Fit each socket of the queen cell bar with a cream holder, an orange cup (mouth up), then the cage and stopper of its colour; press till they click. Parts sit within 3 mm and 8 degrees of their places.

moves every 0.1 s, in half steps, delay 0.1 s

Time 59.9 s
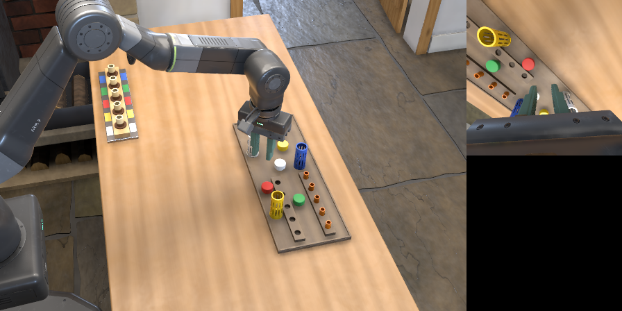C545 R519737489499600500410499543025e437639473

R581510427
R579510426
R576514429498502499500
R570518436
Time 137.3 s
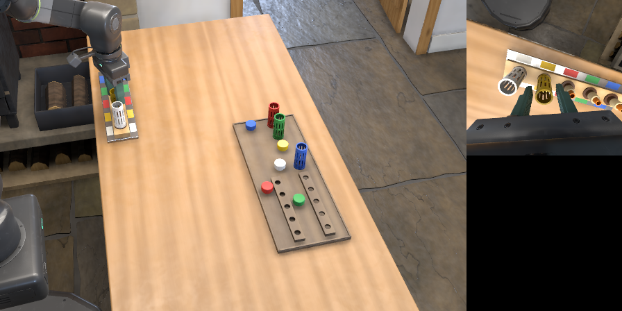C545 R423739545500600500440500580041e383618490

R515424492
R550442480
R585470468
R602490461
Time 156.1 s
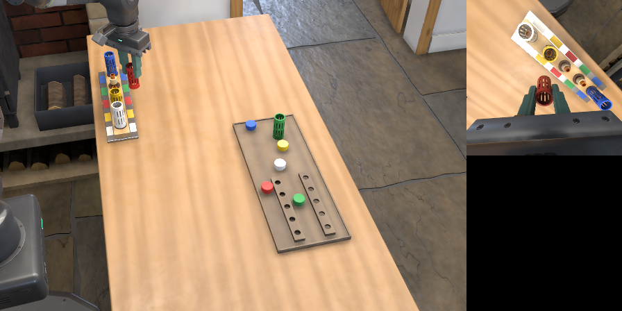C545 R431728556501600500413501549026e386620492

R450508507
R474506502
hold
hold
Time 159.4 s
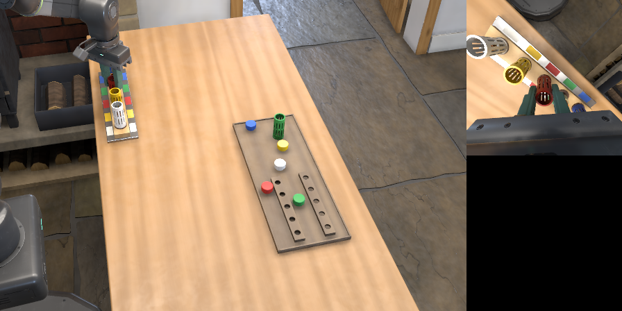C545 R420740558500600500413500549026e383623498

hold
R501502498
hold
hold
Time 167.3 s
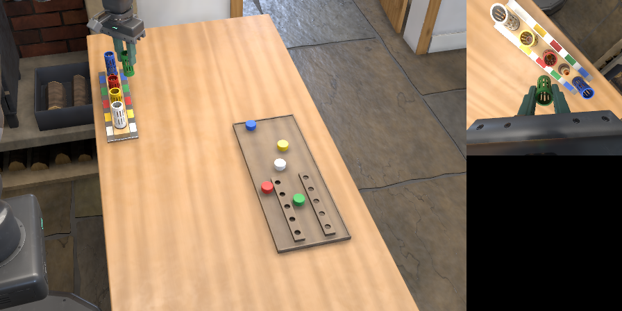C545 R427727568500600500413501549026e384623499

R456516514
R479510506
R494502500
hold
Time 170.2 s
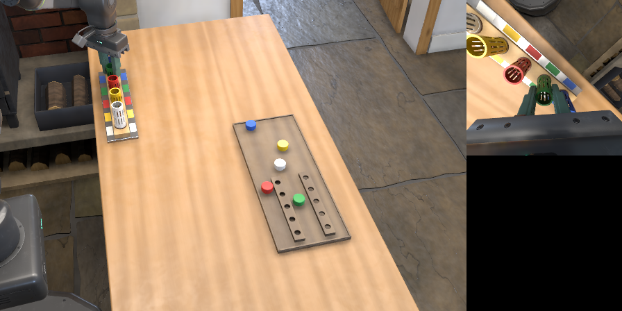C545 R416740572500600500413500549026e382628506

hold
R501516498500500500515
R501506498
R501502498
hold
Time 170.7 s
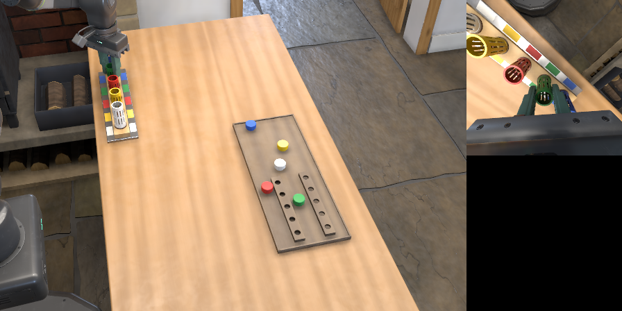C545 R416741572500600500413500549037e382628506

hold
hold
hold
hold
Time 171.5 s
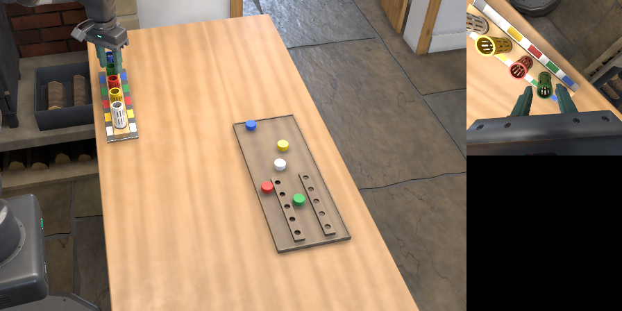C545 R417734572500600500413500549041e381626503

R553442472
R584474457
R601496452
R601504450
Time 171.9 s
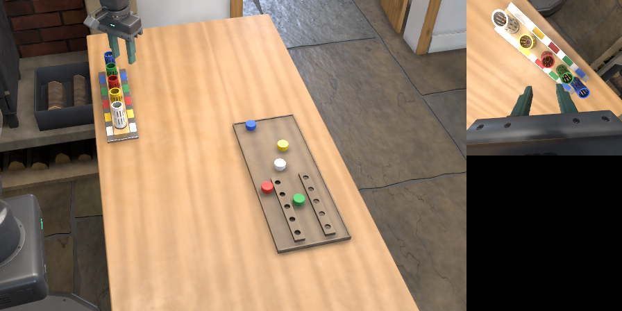C545 R430724565500600500413500549041e384622497

R600510449
R600512449
R600516449
R598516449
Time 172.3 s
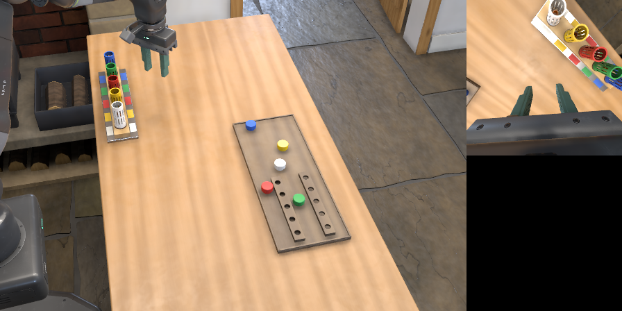C545 R453726554499600500413499549041e395624495

R597518450
R597518450
R597520450
R598518449
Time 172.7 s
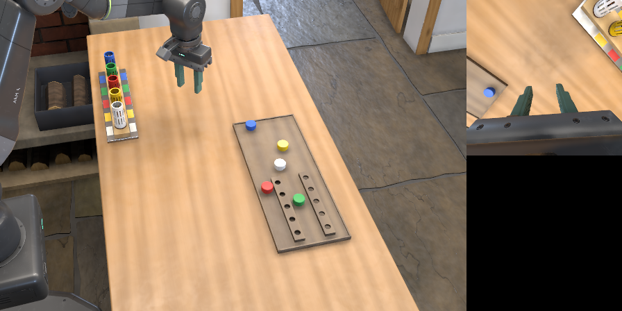C545 R474731543499600500413499549041e407628494

R598518449
R597520450
R596522452
R597522450
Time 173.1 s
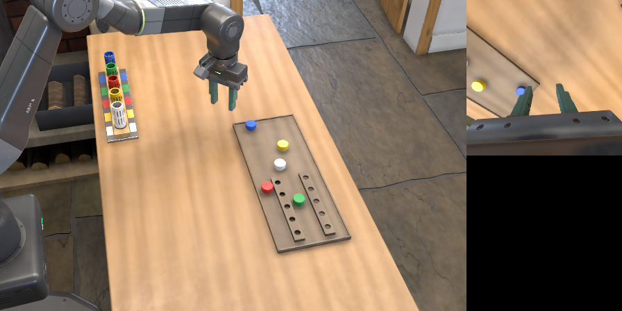C545 R496735532499600500413499549041e421636492

R597522450
R597522450
R592524453
R584524457
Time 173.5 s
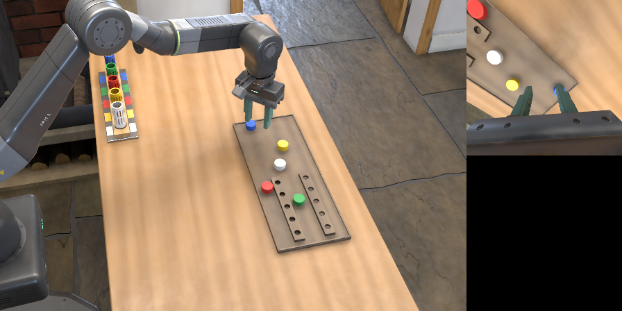C545 R518741522499600500413499549041e436647490

R568522464
R548520475
R523512486
hold
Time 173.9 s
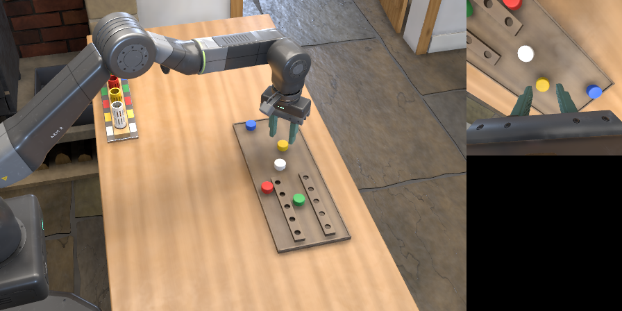C545 R531746515499600500413499549041e446659488

hold
hold
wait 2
R498498499
R497498501
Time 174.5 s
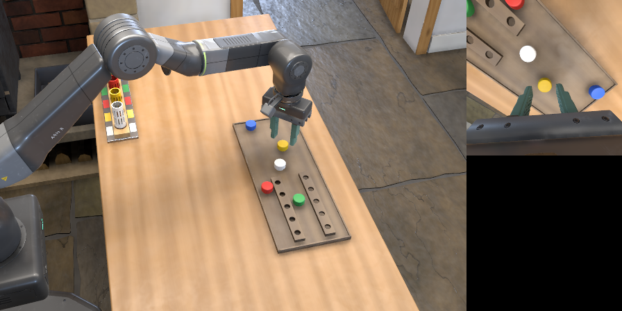C545 R531746515500600500413500549041e447659488

hold
hold
hold
R499514497
R499528497
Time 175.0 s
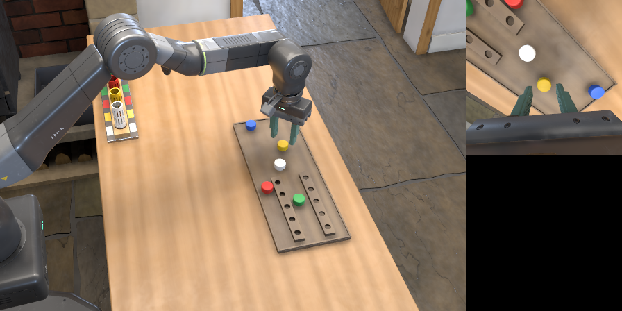C545 R531746515500600500413500549041e447659488

R498526499
R498514499
R496506499
hold
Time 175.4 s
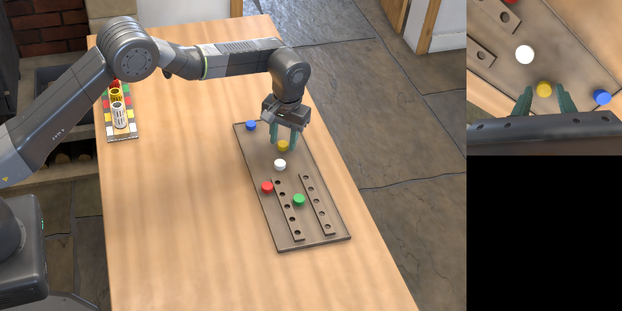C545 R531751515500600500413500549041e448661488

hold
R499498497500500500460
hold
hold
hold
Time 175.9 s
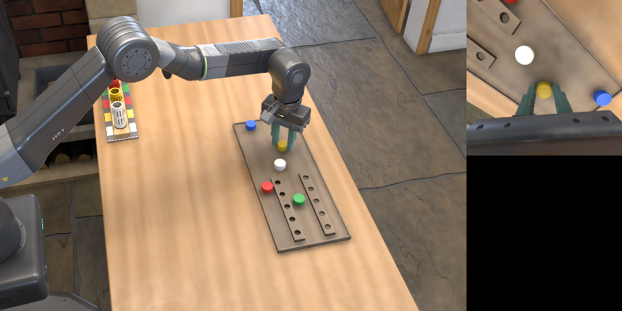C545 R531751515500600500413500549026e448661488

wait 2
R494480500
R484462503
R455456511
R425460519
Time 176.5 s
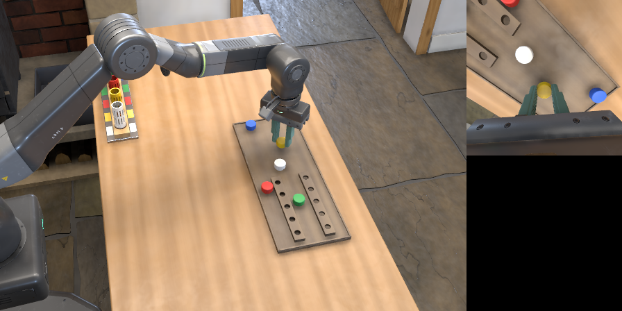C545 R530748515500600500413500549024e446659488

R405464523
R398468525
R393472528
R393476528
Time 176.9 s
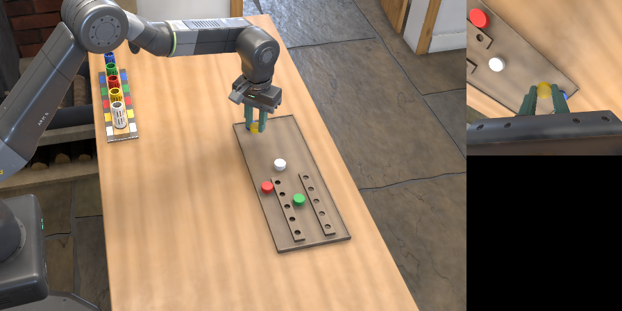C545 R511740520500600500413500549025e433643488

R393476528
R391478527
R392480525
R394480526
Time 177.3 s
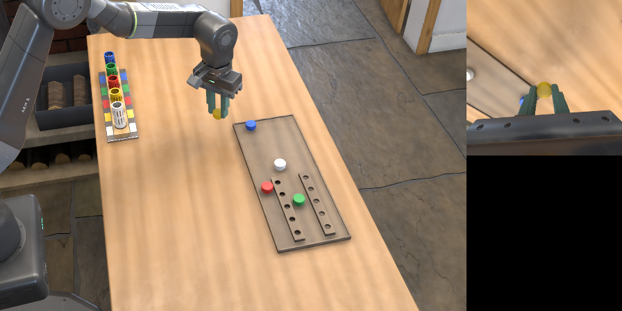C545 R487735527500600500413500549025e417631488

R393480528
R391480527
R392482525
R392482525
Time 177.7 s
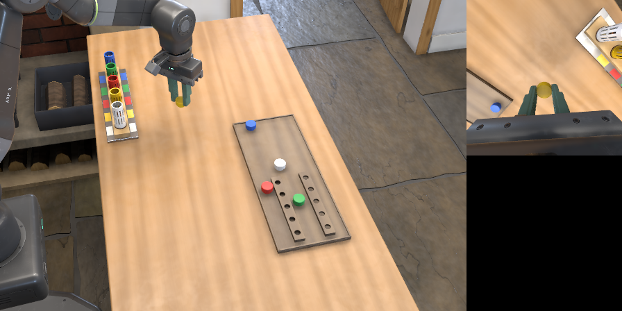C545 R464731534500600500413500549025e402622487

R393482528
R394484526
R399488523
R407490522
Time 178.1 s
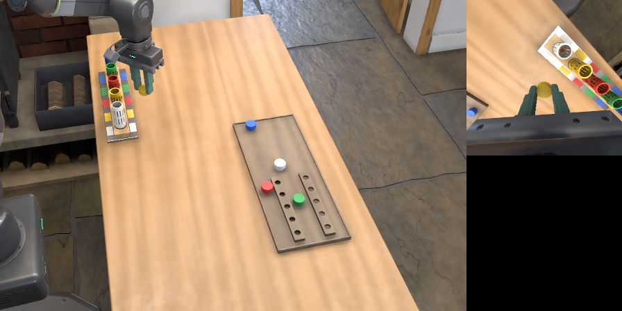C545 R440728540500600500413500549025e388617484

R428496517
R448502511
R473502506
hold
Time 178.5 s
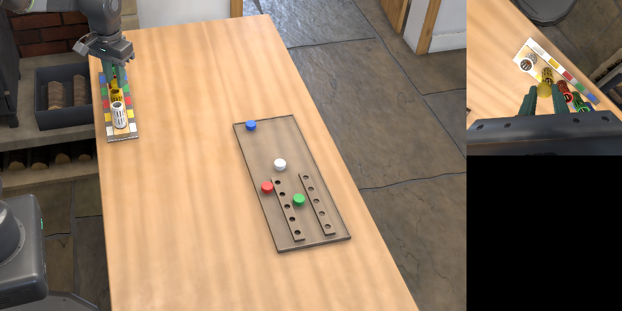C545 R424727545500600500413500549025e381615483

hold
hold
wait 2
R501500496
hold
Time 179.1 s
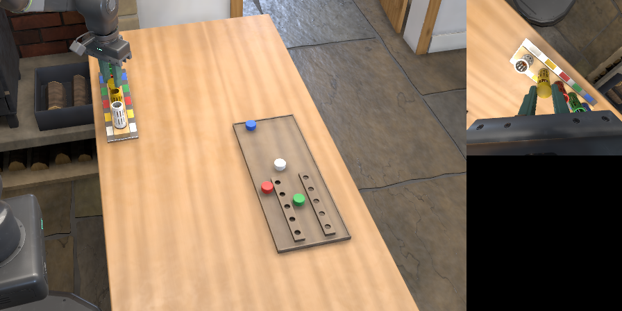C545 R423727545500600500413500549025e381615483

R501498496
hold
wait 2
R499510497
R499520497
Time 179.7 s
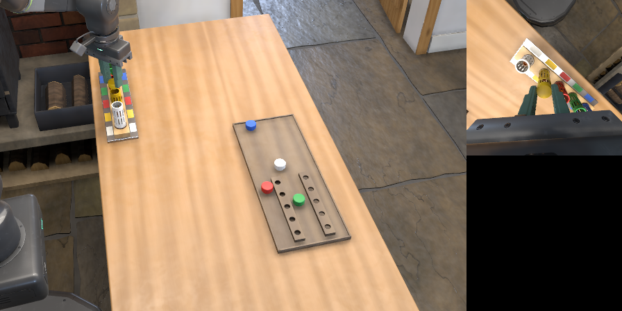C545 R423727545500600500413500549025e381615483

R501518498
R501512498
R501510498
R499508497
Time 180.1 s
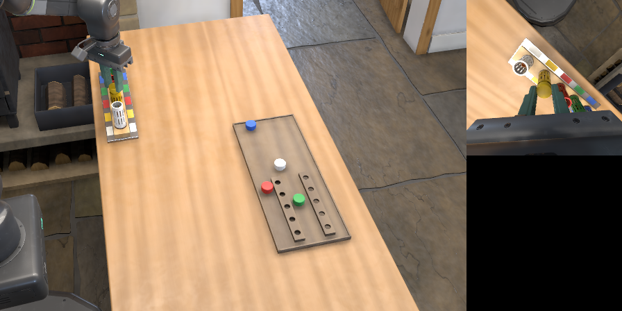C545 R423731545500600500413500549025e382616485

R499510497
R499514497
R499518497
R499522497
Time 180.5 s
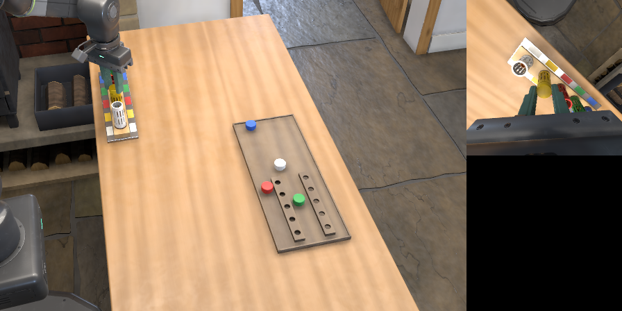C545 R423732545500600500413500549025e382616486

R501524498
hold
hold
R501512498498502499516
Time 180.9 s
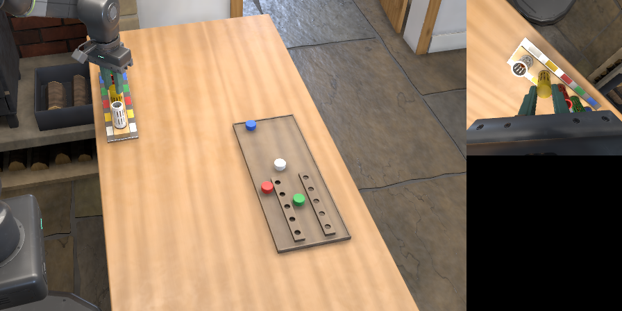C545 R423732545500600500413500549025e382616486

R501504498
R501504498500500500500
hold
hold
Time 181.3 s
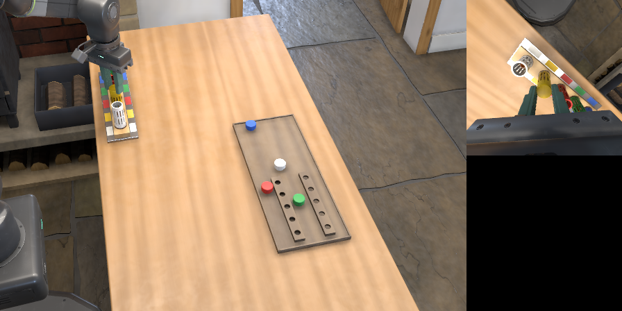C545 R423732545500600500413500549034e382616486

hold
R499496497
hold
hold
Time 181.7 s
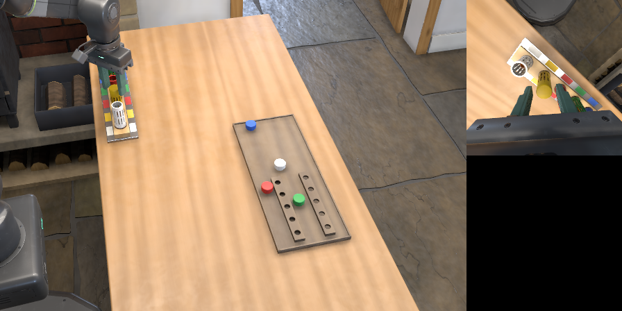C545 R423733545500600500413500550041e382616486

hold
R501480496
R507462492
R530456476
R556460461
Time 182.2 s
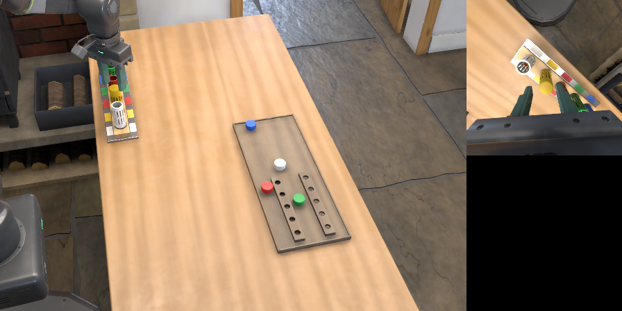C545 R425728544500600500413500549041e381615483

R577476448
R585492443
R590504440
R590510440
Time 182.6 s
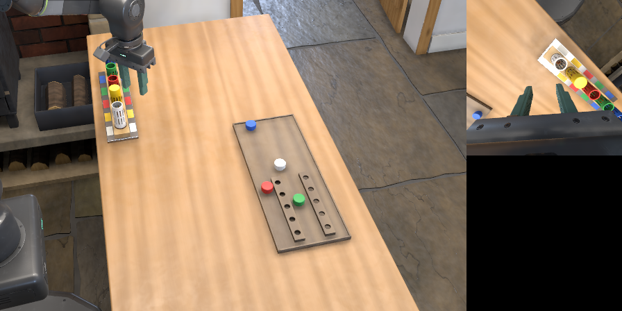C545 R442723533500600500413500549041e386614478

R588514439
R588516439
R588518439
R588522439
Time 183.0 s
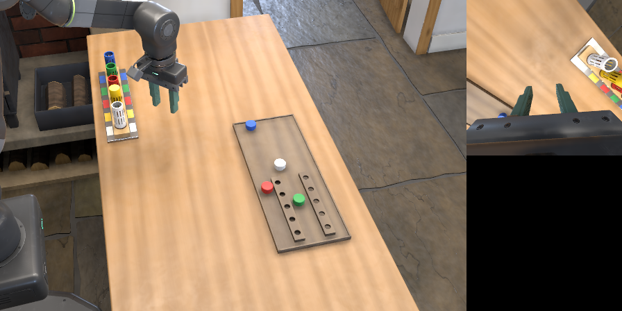C545 R461727519500600500413499549041e396616477

R587522441
R585522441
R585522441
R587524441
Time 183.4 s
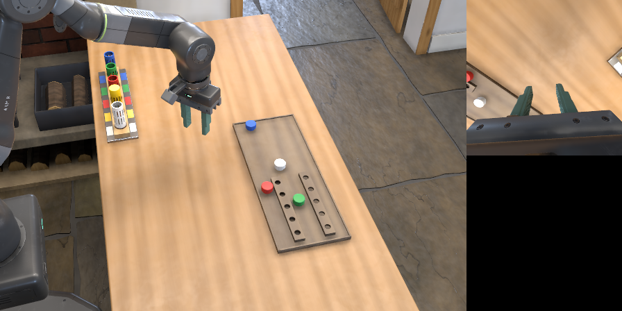C545 R481732506500600500413499549041e409621476

R587524441
R585524441
R583524440
R583526442
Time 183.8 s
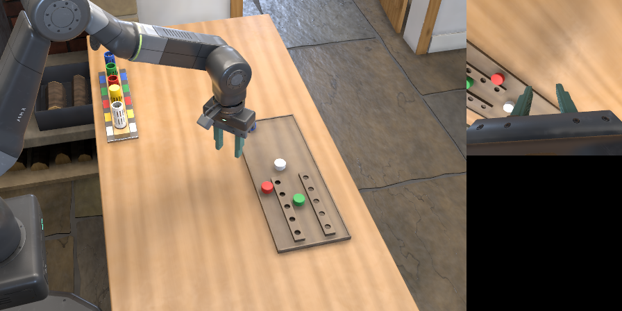C545 R500738493500600500413499549041e423628474

R579526447
R572524451
R556522461
R537520474
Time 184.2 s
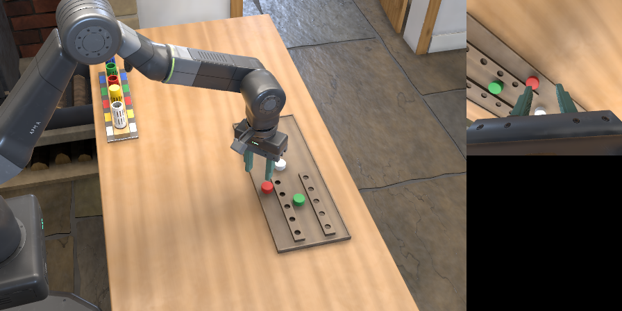C545 R517744481499600500413499549041e436637470

R517512486
hold
hold
R497498501
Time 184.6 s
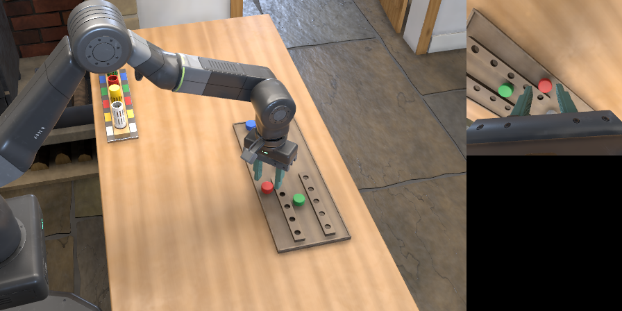C545 R520746479500600500413500549041e440641469

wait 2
R497498501
hold
R497498501
hold
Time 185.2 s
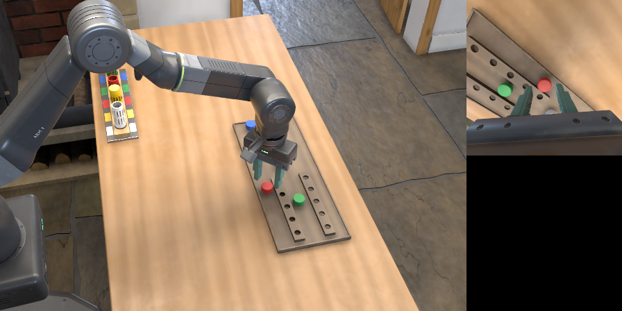C545 R520746479500600500413500550041e440641469

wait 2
R498514499
R498528499
R498526499
R498516499
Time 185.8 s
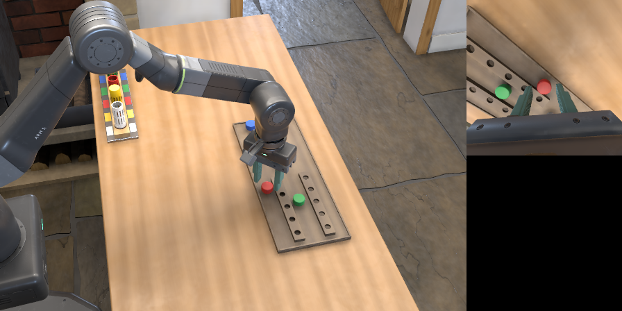C545 R520749479500600500413500550041e441642469

hold
hold
R498498499500500500460
hold
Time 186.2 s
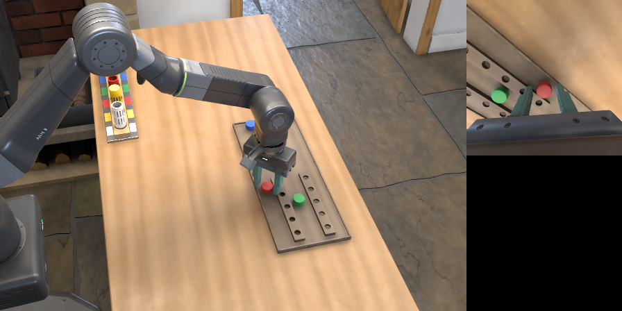C545 R520751479500600500413500550041e442643470

hold
hold
hold
hold
hold
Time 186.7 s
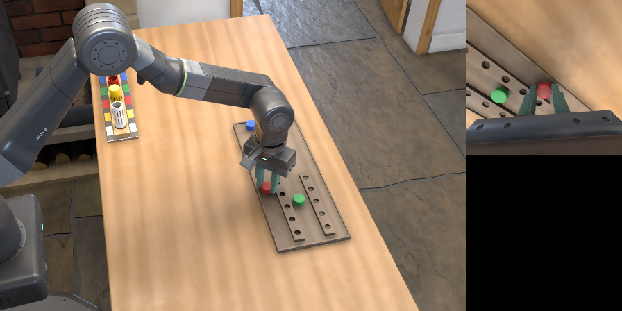C545 R520751479500600500413500550025e442643470

hold
R495480503
R489460507
R470450522
R446454538
R430458551
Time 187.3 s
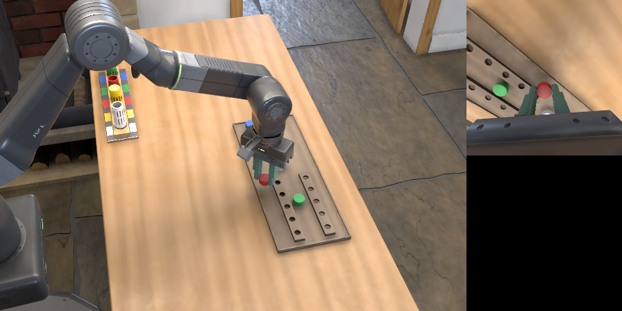C545 R518745482500600500413500549025e438639470

R421464559
R418470562
R416474562
R416478562
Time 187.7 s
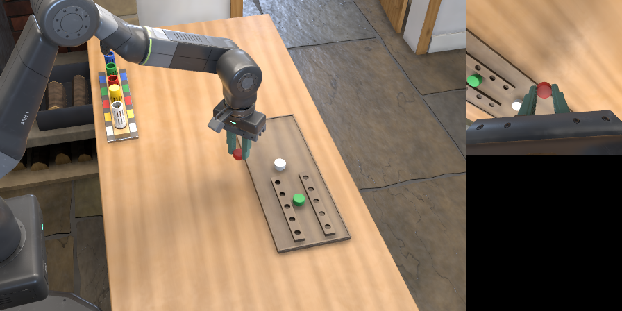C545 R501737494500600500413500550025e425630474

R416480562
R415480564
R413482563
R414484561
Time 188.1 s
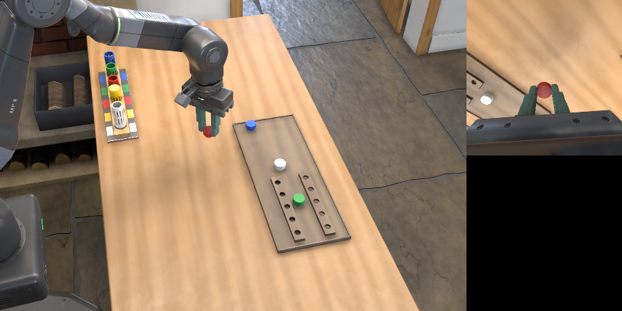C545 R483732509500600500413500550025e412623478

R416484562
R415484564
R415484564
R416484562
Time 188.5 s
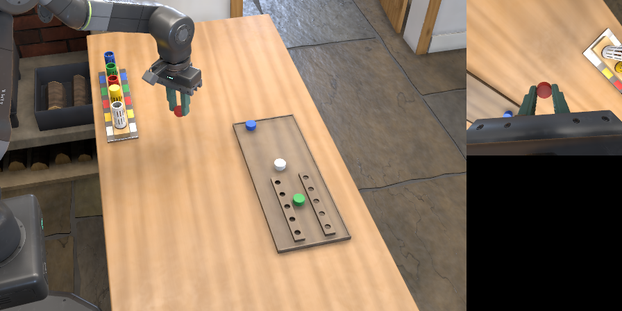C545 R465729523500600500413500550025e401619481

R416486562
R416488562
R414488561
R414490561
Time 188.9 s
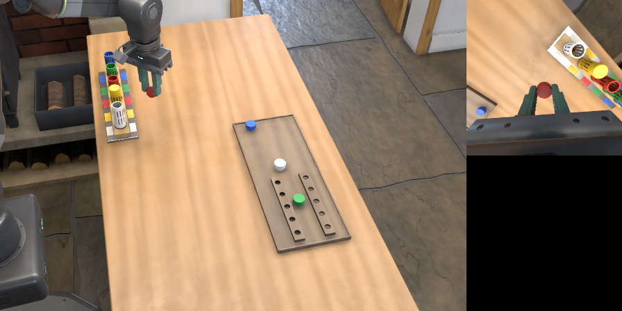C545 R447726538500600500413500550025e391617483

R416492562
R421496559
R429500553
R446510540
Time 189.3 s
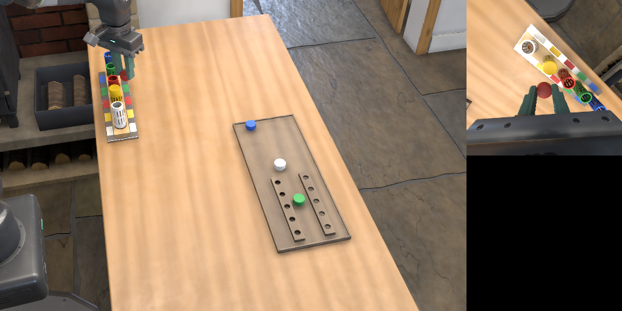C545 R428725552500600500413500550025e383617488

R463516524
R482510511
hold
hold
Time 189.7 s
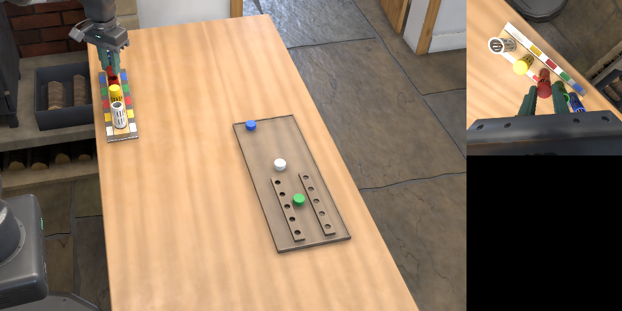C545 R420727559500600500413500550025e380619491

hold
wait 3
R501498496
hold
hold
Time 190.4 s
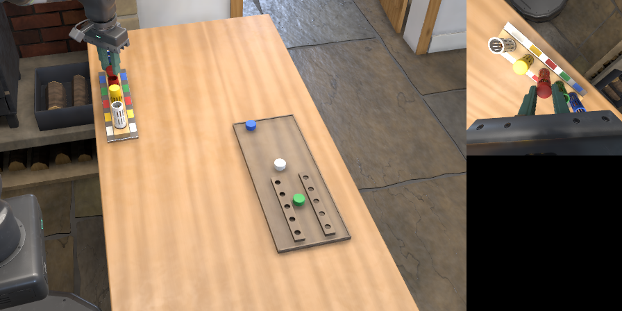C545 R420727559500600500413500550025e381618491

hold
R499510497
R499520497
R499518497
R501512498
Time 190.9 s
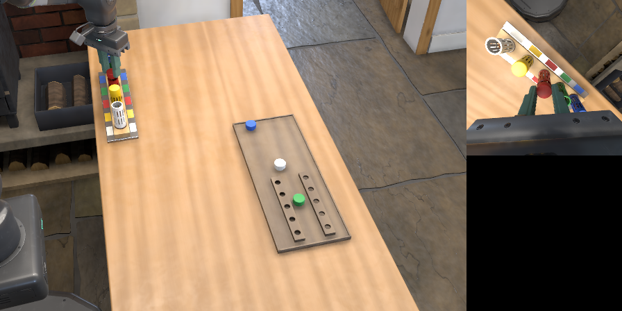C545 R420730559500600500413500550025e381619492

R501510498
R499510497
R499508497
R499512497
